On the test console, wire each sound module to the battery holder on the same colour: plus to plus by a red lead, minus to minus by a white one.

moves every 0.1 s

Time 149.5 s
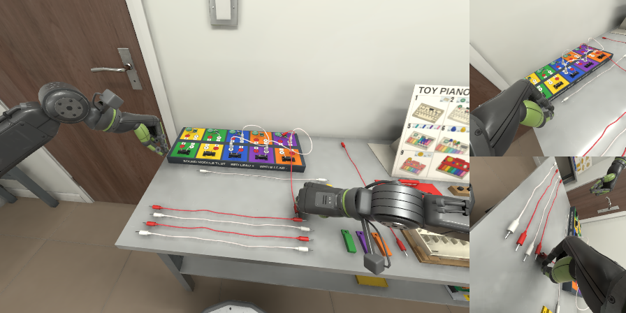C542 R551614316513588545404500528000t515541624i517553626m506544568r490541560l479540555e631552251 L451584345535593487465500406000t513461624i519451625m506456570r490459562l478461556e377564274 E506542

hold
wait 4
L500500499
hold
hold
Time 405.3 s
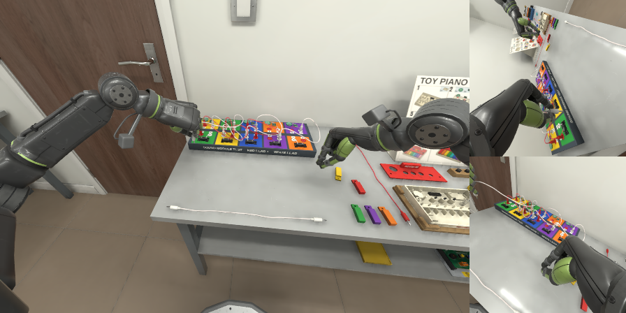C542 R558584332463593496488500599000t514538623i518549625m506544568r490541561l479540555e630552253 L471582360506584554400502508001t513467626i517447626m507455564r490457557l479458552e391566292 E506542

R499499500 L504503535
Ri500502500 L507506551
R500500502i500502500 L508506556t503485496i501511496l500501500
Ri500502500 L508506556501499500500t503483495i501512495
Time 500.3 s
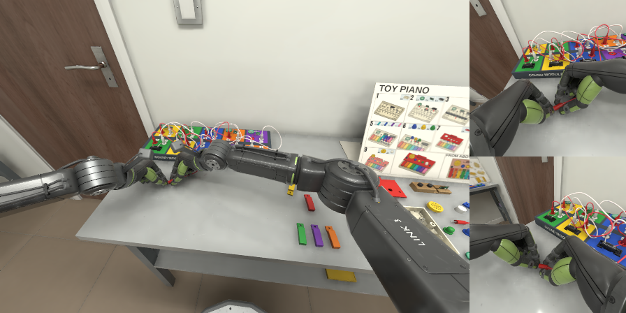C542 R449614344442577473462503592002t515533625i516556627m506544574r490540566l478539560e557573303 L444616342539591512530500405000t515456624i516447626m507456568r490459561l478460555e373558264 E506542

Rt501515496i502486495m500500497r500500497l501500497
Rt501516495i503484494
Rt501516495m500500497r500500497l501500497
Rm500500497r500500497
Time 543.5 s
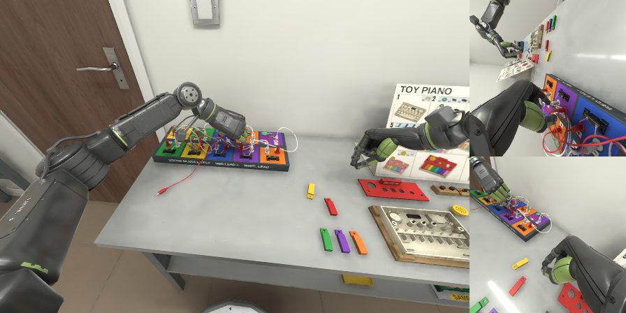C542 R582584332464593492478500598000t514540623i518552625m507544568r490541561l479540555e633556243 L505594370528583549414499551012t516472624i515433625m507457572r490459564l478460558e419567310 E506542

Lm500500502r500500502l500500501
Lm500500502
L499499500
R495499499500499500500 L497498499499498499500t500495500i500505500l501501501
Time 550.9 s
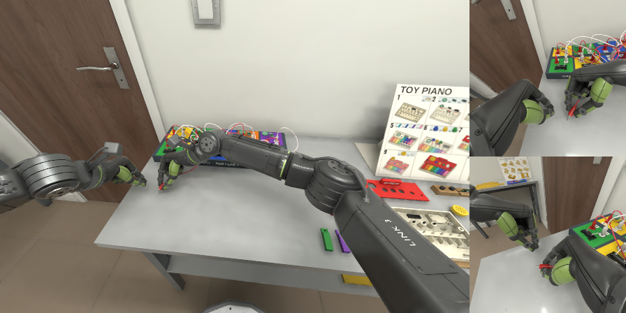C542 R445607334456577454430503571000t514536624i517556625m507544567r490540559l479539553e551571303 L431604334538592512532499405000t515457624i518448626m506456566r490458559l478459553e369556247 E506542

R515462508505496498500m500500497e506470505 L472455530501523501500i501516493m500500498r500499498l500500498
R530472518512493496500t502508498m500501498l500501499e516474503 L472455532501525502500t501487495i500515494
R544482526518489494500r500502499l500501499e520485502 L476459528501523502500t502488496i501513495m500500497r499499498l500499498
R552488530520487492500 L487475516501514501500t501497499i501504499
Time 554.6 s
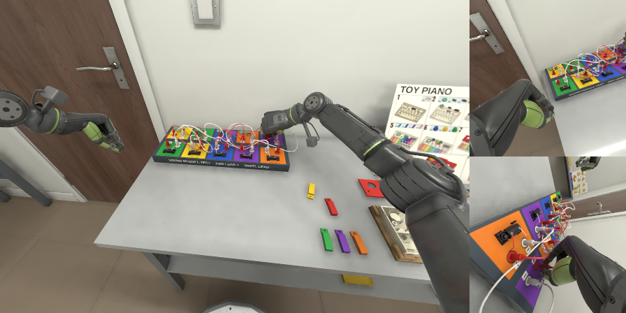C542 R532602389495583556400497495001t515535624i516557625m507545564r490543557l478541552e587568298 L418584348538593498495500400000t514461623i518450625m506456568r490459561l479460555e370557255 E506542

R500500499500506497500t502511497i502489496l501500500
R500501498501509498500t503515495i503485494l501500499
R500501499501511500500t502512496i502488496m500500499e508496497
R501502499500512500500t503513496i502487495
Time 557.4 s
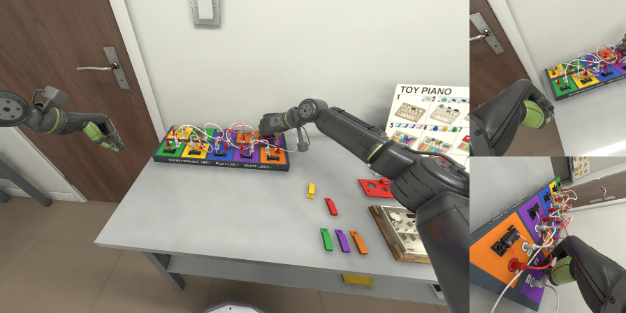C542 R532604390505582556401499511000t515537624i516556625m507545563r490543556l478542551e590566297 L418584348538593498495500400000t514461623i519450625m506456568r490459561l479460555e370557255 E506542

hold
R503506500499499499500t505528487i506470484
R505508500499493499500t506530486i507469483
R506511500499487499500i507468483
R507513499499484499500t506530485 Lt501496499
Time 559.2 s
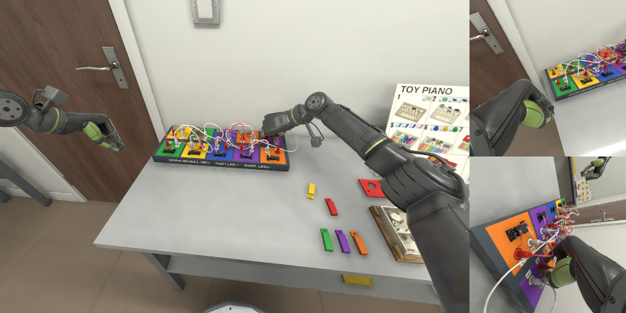C542 R533601387492582556401500486008t515531623i515564625m507544565r490542558l478541552e587567297 L418584348538593498495500400000t514461623i519450625m506456568r490459561l479460555e370557255 E506542

R503462480t500496501i499502500m500499507r500498506l501498505 Li500498500
R503461481m500500505r500499503l500499503 Li500498500
R502474488i500499500r500500502 Li500498500
R501490496m499500502r500500502l500500502 Li500498500
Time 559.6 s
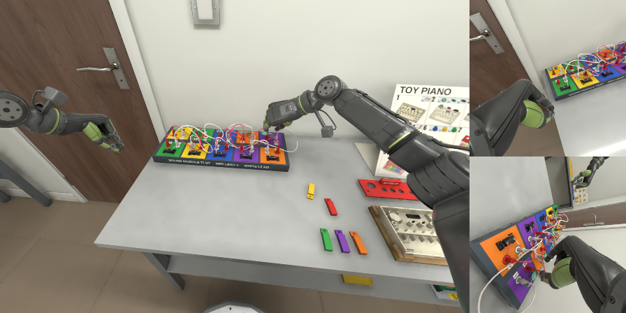C542 R534589381492582556401500486011t515529624i515565626m507544570r490541562l478540556e594561295 L418584348538593498495500400000t514461623i519450625m506456568r490459561l479460555e370557255 E506542

Rm499500502 Li500498500
Rm500500502r500500502 Lt500497498i500498500
Rm500500502r500500502l501500502 Lt500499499i500497500
Rm500500502 Lt500502500i500490503m500501504
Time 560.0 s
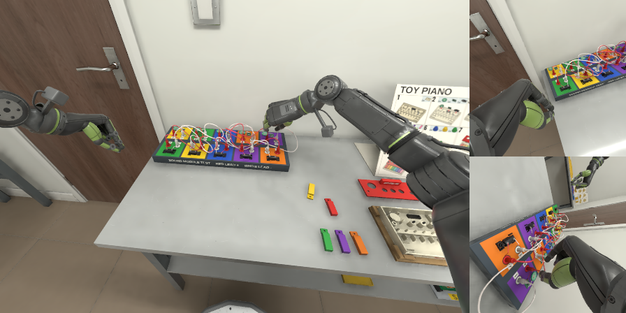C542 R534589381492583556401500486010t515529624i515565625m506543573r490541565l479539559e594561295 L418584348538593498495500400000t514462623i519450625m506456568r490459561l479460555e370557255 E506542

Rm500500502 Lt500516503i500470504m499500521r500500501
Rr500499501 Lt499538503i503452501m499475548r500500502l500500501
Lt500546499i505455496m500451549r500501504l500500502
Lt501533497i505473496m501442531r500502503
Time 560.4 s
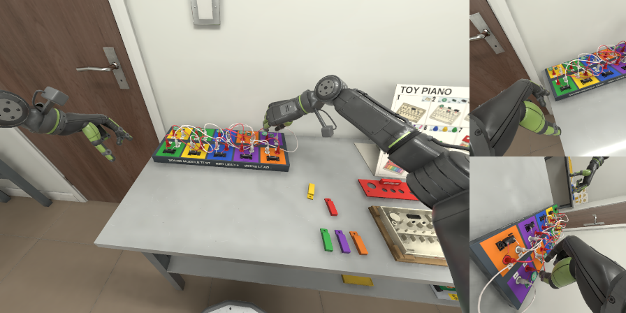C542 R534589381492583556401500486010t515529624i515565625m506543574r490540566l479539559e594561295 L418584348538593498495500400075t514503625i522403627m505423622r490460564l479460557e370557255 E506542

Lt501518496i503486496m501461509r500501503l500500502
Lt501507498m501481500r500500502
hold
R501499497499501501500 L502499500500501501500t500495502i500507502m500505500l500501501
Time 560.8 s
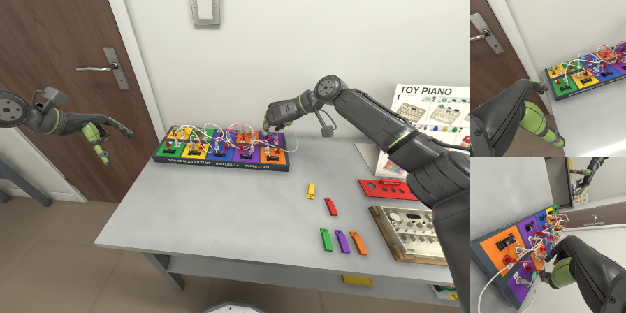C542 R534589381492583556401500486010t515529624i515565625m506543574r490540566l479539559e594561295 L418584348538593498495500400096t515514623i524394624m506394625r490460566l478460558e370557255 E506542

R502498492496506503500 L507498503501504502500t500488502i500515502m500512500
R503497486492512505500 L512497507503507503500i500514501m500512500
R503496483490514506500 L515497509503509504500t500488501i500509500m500512500
R504496483490515507500 L515497509503510505500i500509499m500512500
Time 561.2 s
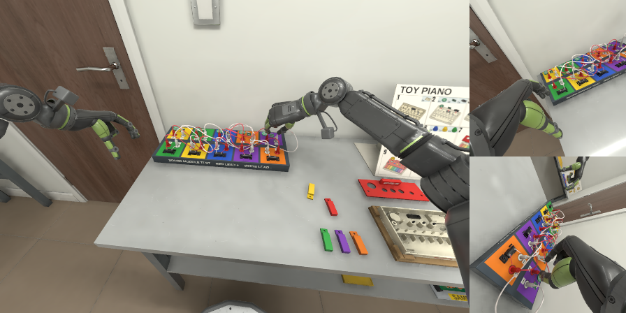C542 R535589375494588547400492503010t515529624i515565625m506543574r490540566l479539559e599561292 L422584351533594497484502401073t515498626i524410626m506410625r490460566l478461559e371558260 E506542

R504496483491515507500e516494490 L515497509503510505500i500510500m500512500
R504496483491515507500 L515497509503510504500t500497498i500511500m500512500
R504496482490514507500 L515497509502510504500t500493499i500512500m500512500
R504497482490514507500 L515497509502510505500t500491500i500512500m500512500
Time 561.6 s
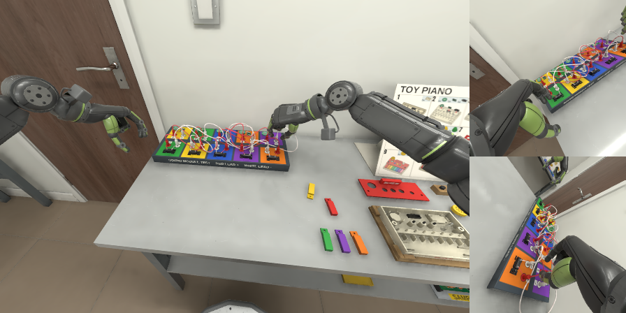C542 R536588368494594535405484526010t515529624i515565625m506543574r490540566l479539559e605558287 L428583356526596496469504405051t515492624i524425626m506426625r490460566l478461559e374559268 E506542

R504496483490515506500 L515497509503510505500t500489500i500513500m500512500e508498518
R504496483490515506500 L515497509503509504500t500489500i500506500m500505500
R504496483490514507500 L515497509503509504500t500489500i500505500m500504500
R504498483490514507500 L515498508503510504500t500489500
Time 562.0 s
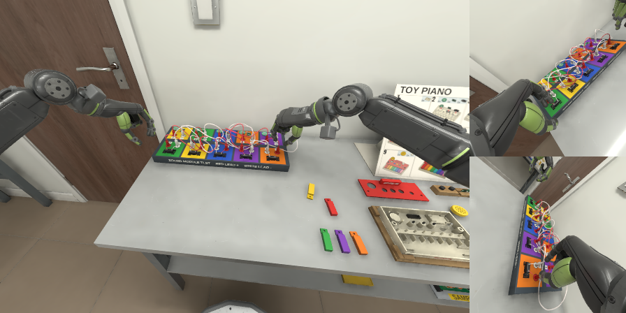C542 R537587360491597522415481549010t515529624i515565625m506543574r490540566l479539559e610557283 L434583360520598496455505411028t515478625i524435626m506435626r490460566l478461559e378559275 E506542

R505497483490515506500 L515497509503510504500t500499499i499503499m500502499
R504497483490515506500 L515496509503509504500t501494499i499504499m500504499r500499498l501500499
R505496483490515507500 L515497509503509504500t500498500i500501500m500501500r500499500l501500500
R505497482490515507500e510494489 L514497508503510505500t501492499i500502499m500503499r500500499e507500509
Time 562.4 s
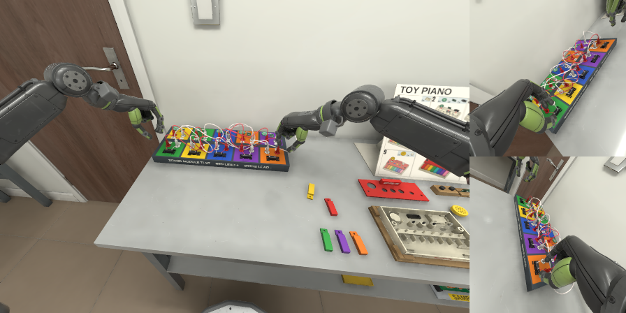C542 R539586353485598510429483569010t515529624i515565625m506543574r490540566l479539559e615555278 L440583364514599498443506418020t515473624i524438625m506438625r490459566l479461559e382560283 E506542

R504497482490514507500e510493489 L515497508503510505500t501488497i499504498m500504498r500500497l500500498e512499517
R504497483490514507500 L515497509502510504500t500499500i500499500m500499500r500500501l500500501e513499516
R505497483490515506500 L515498509502510504500t500498499i500500501m499500500r499500500l500499500e515499518
R505497483490515506500 L514498509503509504500t499504502i501496502m500496502r500500502l500500502
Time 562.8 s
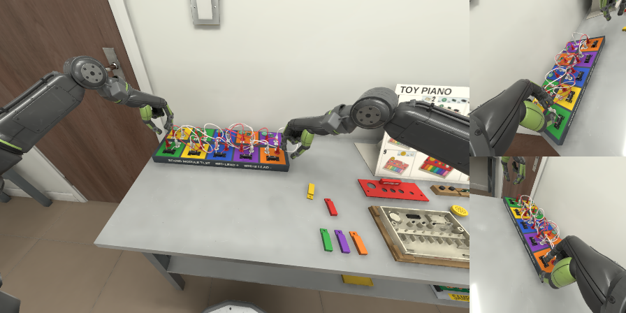C542 R540585345477597499448488584010t515529624i515565625m506543574r490540566l479539559e619553273 L446582368507600499431504428013t516467623i523439625m506439624r490460565l479460559e388559289 E506542

R505497482490514506500 L515497509503509504500
R505498482490514507500 L514497509503509505500
R504498482490515507500 L514497508503510505500i500499500
R504498483491514506500 L514498508503509504500
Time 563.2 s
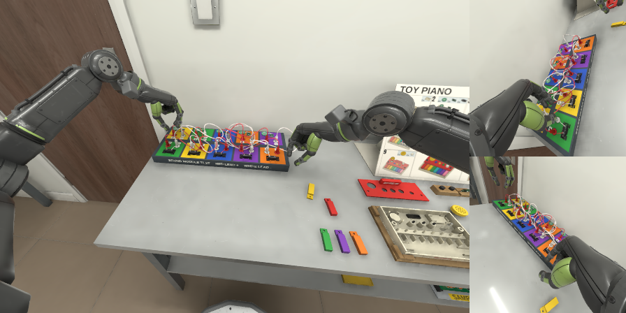C542 R542585337466594491468497595010t515529624i515565625m506543574r490540566l479539559e622552268 L451581372501600503421502439018t515470624i524436626m506436626r490460566l479461560e394558296 E506542

R502498489494508503500 L509498504502506502500
R501498496498503501500
hold
hold
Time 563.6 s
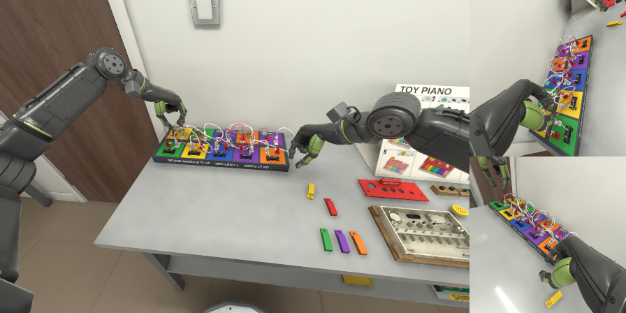C542 R542584336464593490473500596010t515529624i515565625m506543574r490540566l479539559e623552266 L453581373500600504419502441019t515470624i524436626m506436626r490460566l479461560e396558298 E506542

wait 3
R499499499
L499499499
hold
L500499499
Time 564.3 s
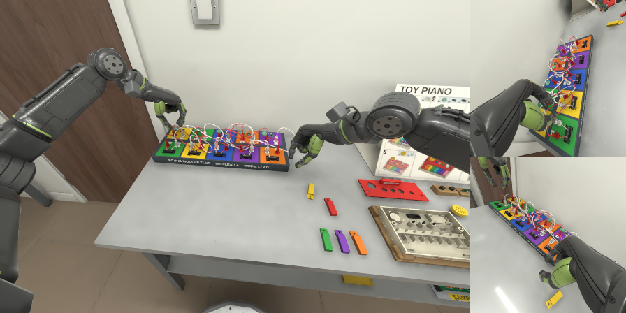C542 R542584336464593490472500596010t515529624i515565625m506543574r490540566l479539559e623552267 L453581373500600504419502441019t515470624i524436626m506436626r490460566l479461560e396558298 E506542

hold
L499506501
L497519504
L495529506
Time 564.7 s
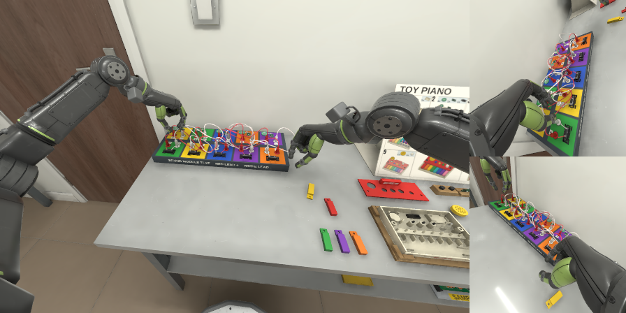C542 R542584336464593490472500596010t515529624i515565625m506543574r490540566l479539559e623552267 L452587375500600504419502441019t515470624i524436626m506436626r490460566l479461560e396560298 E506542

L494532507
L493528508
L493522509
L493516510
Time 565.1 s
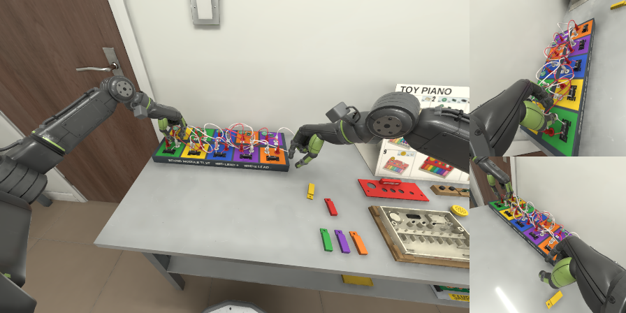C542 R542584336464593490472500596010t515529624i515565625m506543574r490540566l479539559e623552267 L449599378500600504419502442019t515470624i524436626m506436626r490460566l479461560e397565297 E506542

L492511510
L493506508
hold
L500500500
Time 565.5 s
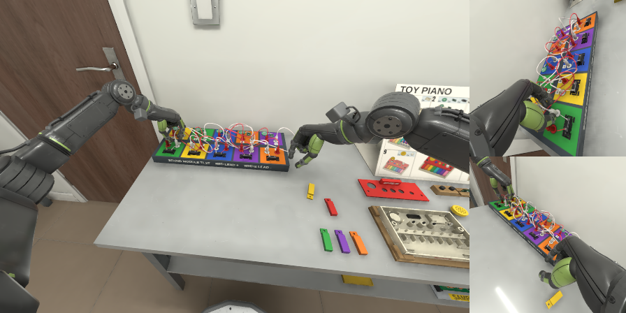C542 R542584336464593490472500596010t515529624i515565625m506543574r490540566l479539559e623552267 L447601381500600504419502442019t515470624i524436626m506436626r490460566l479461560e398566298 E506542

hold
hold
L500498499t500495500i500506500m500506500
L499498500
Lt500495500i500506500m500505500
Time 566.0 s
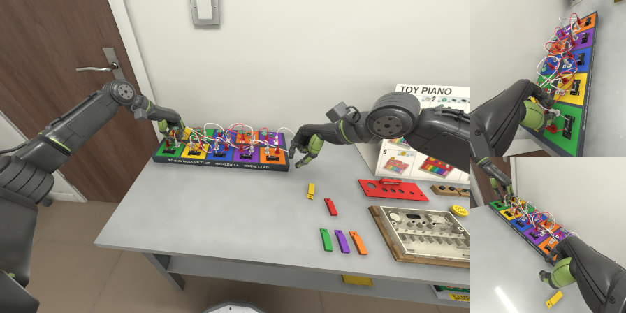C542 R542584336464593490472500596010t515529624i515565625m506543574r490540566l479539559e623552267 L447601381500600504419502442011t515466625i524441626m506441626r490460566l479461560e398566299 E506542

L500498499t500495499i500503499m500503499l500500499
Lt500499500l501500500
hold
Li499501500
Lt500495500i498503500m499504499
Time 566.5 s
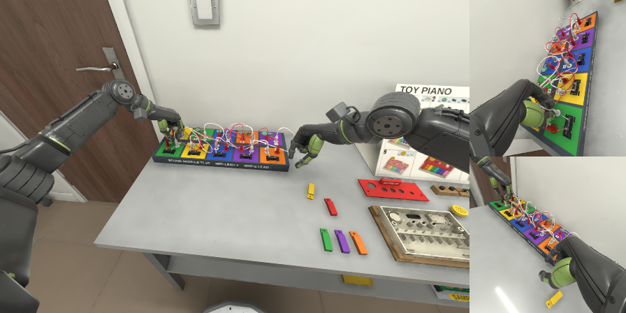C542 R542584336464593490472500596010t515529624i515565625m506543574r490540566l479539559e623552267 L447601381500600504419502442005t515464624i524444625m506443625r490460566l479461560e398566299 E506542

hold
Lt500496499i498503499
Li499502499m499502499
hold
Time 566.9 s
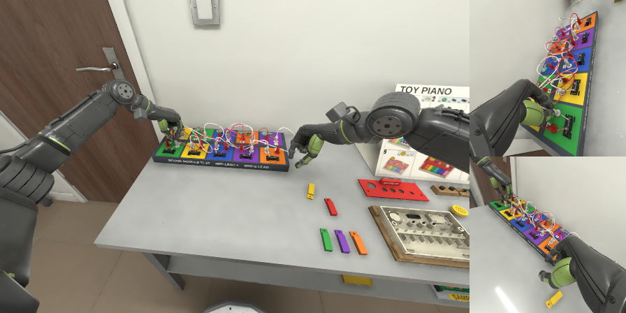C542 R542584336464593490472500596010t515529624i515565625m506543574r490540566l479539559e623552267 L447601381500600504419502442000t515460624i521447624m505447624r490460566l479461560e398566299 E506542

hold
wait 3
L500501499
L499504499
L499505499e498499498
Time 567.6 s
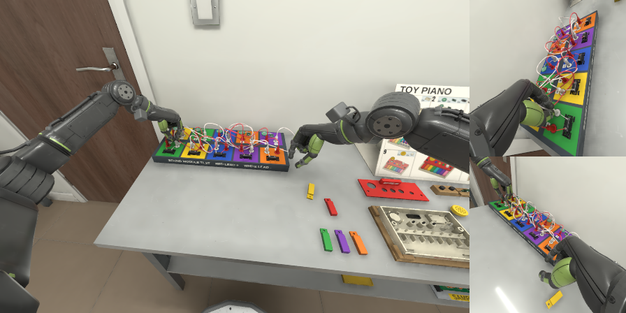C542 R542584336464593490472500596010t515529624i515565625m506543574r490540566l479539559e623552267 L446602381500600504419502442000t515460624i521447624m504448623r490460566l479461560e398567298 E506542

L499506499t500498500
L499506498t501497500m499500501
L499508498t501496499i499501500
L499510499t501495499
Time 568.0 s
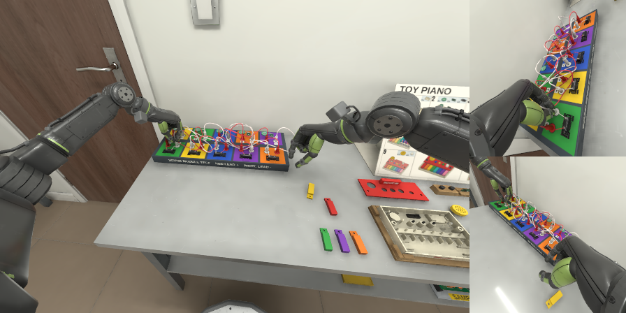C542 R542584336464593490472500596010t515529624i515565625m506543574r490540566l479539559e623552267 L446603381500600505419503442000t516460624i521448624m504450622r490460566l479461560e397566298 E506542

L499511499t500494498i500501500m500498502
L499511498m500495503
L499510498
hold
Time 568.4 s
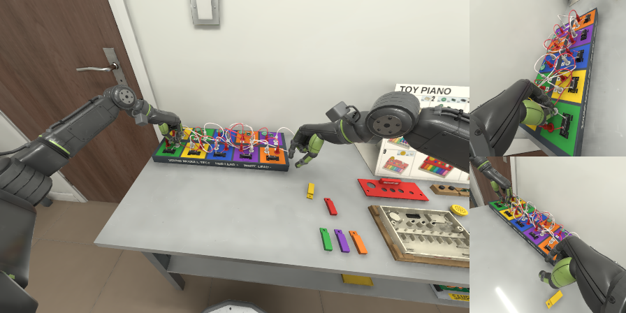C542 R542584336464593490472500596010t515529624i515565625m506543574r490540566l479539559e623552267 L446604382500600505419503441000t516457624i521447625m504450622r490460566l479461560e397567298 E506542

hold
L500505499t498516500i503487500m501484503
L500503499t498519500i503485500m502480503
L501501499t498518500i504485500m503479503
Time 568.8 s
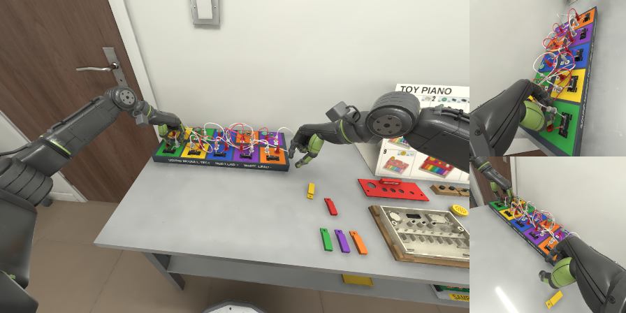C542 R542584336464593490472500596010t515529624i515565625m506543574r490540566l479539559e623552267 L446606381500600504419502442023t515472624i524434625m505434625r490460566l479461560e398567298 E506542

L500494499t500504500i501495500m503493501
L500487498t501498501i500502501m501503501
L500481498t501496501i499504501m499506500
L501474498
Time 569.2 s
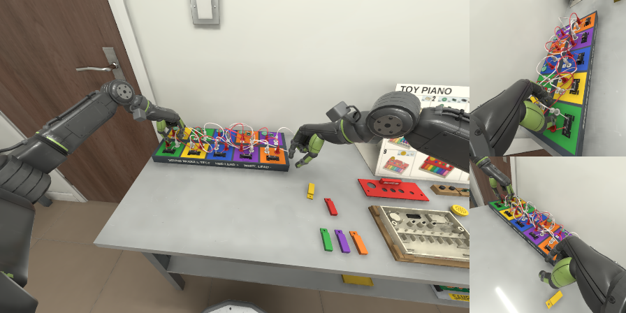C542 R542584336464593490472500596010t515529624i515565625m506543574r490540566l479539559e623552267 L446600381500600504419502442023t515472625i524434626m507434626r490460566l479461560e397565298 E506542

L501468498
L500465498
L500465498
L501476498
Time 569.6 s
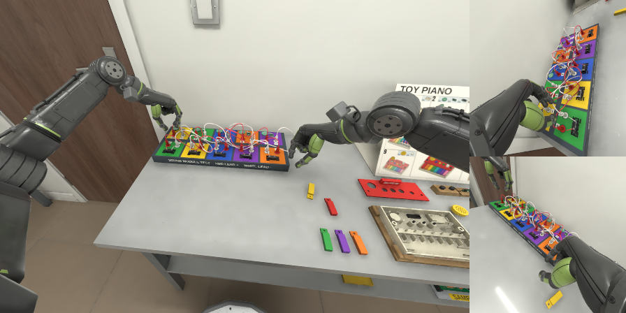C542 R542584336464593490472500596010t515529624i515565625m506543574r490540566l479539559e623552267 L446586381500600504419502441021t515471625i524435626m506435625r490460566l479461560e398560299 E506542

hold
hold
hold
hold
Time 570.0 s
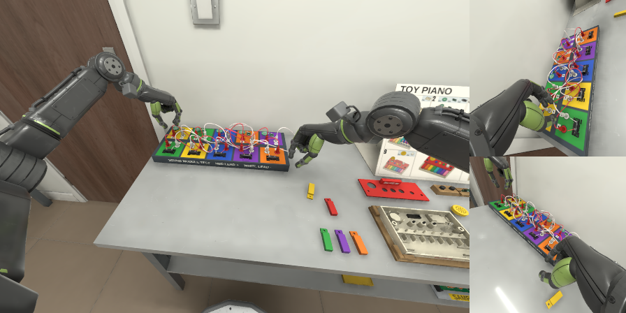C542 R542584336464593490472500596010t515529624i515565625m506543574r490540566l479539559e623552267 L446585381500600504419502441021t515471625i524435626m506435625r490460566l479461560e399559300 E506542

R504499498500501500500 L520496504i500501500m500501500
R507499498500502500500 L540493509t500495499i500504499m500503499r500500499l500500499e523493516
R509500498500502500500 L550492511t500499500i500501500m500501500r499500500l499500500e530492519
R509500498500502500500 L549492511r499500500e532493519
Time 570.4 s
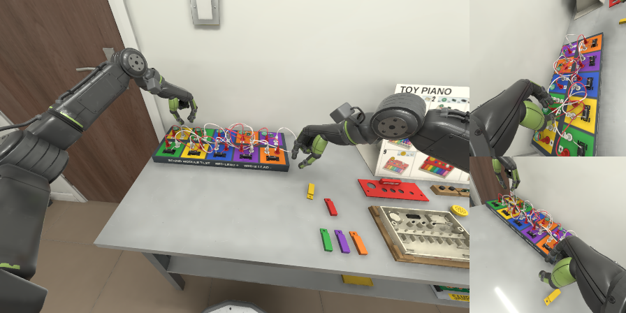C542 R544585335464593490475500597010t515529624i515565625m506543574r490540566l479539559e624552265 L462584384499600504419502442017t515469624i524437625m506437625r490460566l478461559e407557305 E506542

R508499498500503500500 L546497512e534494516
R508498498 L541503512l501500500
R508499498500502500500 L526514511r501500500l501500500
R508499498500503500500 L511522510
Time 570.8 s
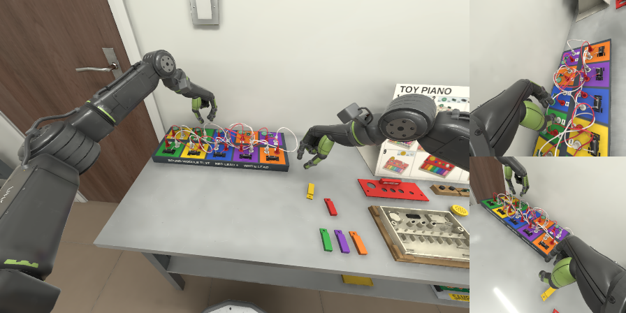C542 R548585335464593492478500598010t515529624i515565625m506543574r490540566l479539559e625552262 L477587389499600504419501442019t515470625i524437626m506436625r490460566l479461560e419556311 E506542

R507499498500503500500 L499527508
R506498498500502500500 L495527507
R507498498500502500500 L493522507
R507499498500502500500 L492516509
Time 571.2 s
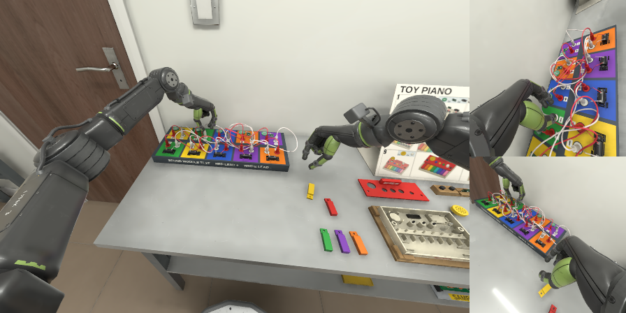C542 R551584335463593493482500598010t515529624i515565625m506543574r490540566l479539559e627552260 L475598393500600504419502442019t515470625i524437626m506436625r490460566l479461560e422561312 E506542

R508499498500503500500 L492511509
R507499498 L493507509
R504499499 L495503505
R501499499 L498500501
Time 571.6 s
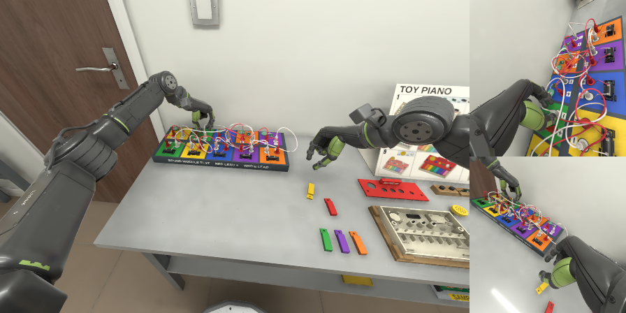C542 R554585334463593494484500599010t515529624i515565625m506543574r490540566l479539559e628553258 L473601396499600504419502442019t515470625i524437626m506436625r490460566l479461560e425562313 E506542

hold
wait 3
R499499500
hold
hold
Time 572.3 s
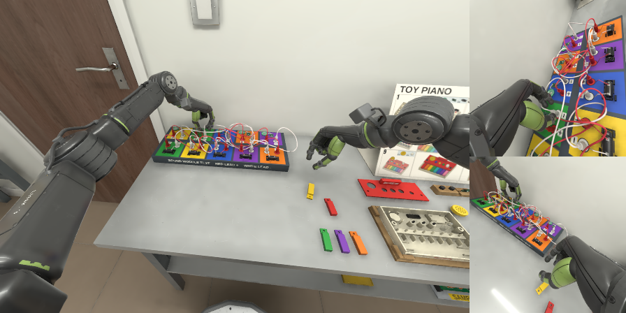C542 R554585334463593494484500599010t515529624i515565625m506543574r490540566l479539559e628553258 L473601396499600504419502442019t515470625i524437626m506436625r490460566l479461560e425562313 E506542

R499499499
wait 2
L498498498t500495500i500506500m500505500
L497498497
Lt500495500m500505500
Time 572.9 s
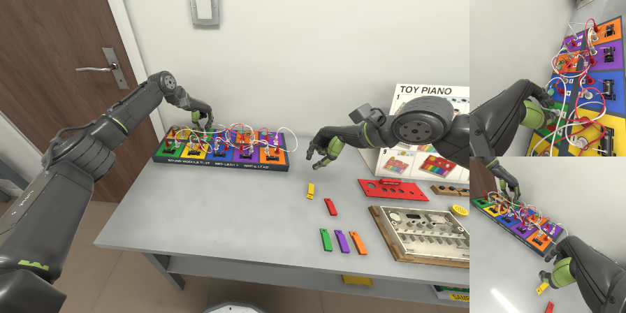C542 R553585334463593494484500599010t515529624i515565625m506543574r490540566l479539559e628553258 L472601396499600504419502442010t515466625i524442626m506440625r490460566l479461560e424562312 E506542

L499499498t500496499i499503499m500502499
Lt501491497i499505498m500504498r500500498l500500498
Lt500497499i500502499m500502499r499500500l500500499
Lt500494498i500503499m500503499r500500499l500500499
Lt501491497i499505499m500505498r500500497l501500498
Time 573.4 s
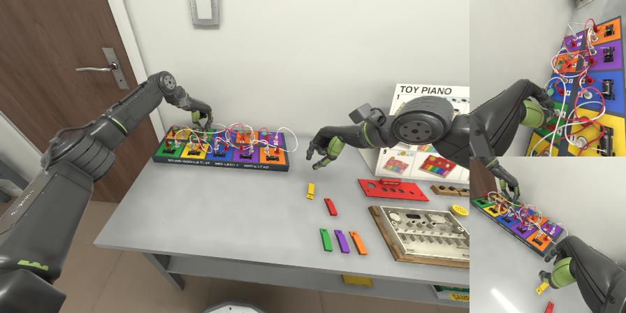C542 R553585334463593494484500599010t515529624i515565625m506543574r490540566l479539559e628553258 L472601395499600504419502442000t516459623i523446624m506444624r490460565l479461558e424562312 E506542

Lt501489496i499506498m500506498
L499499499t501494498i499503499m500503499r500500497l501499497
Lt500497500i500501500r500500497
Lt500499500m500501500l500500498
